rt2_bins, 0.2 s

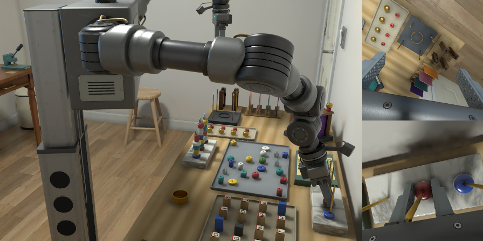R 639 -327 42, 39 -14 -91, -33 -94 0, 27. L 447 380 333, 0 0 -100, 0 100 0, 110. Camera 200 -1146 592, 6 93 -36, 100 -6 0

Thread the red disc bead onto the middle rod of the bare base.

0 128 128 129 128 128 128 158 128 128 128 128 128 128 0
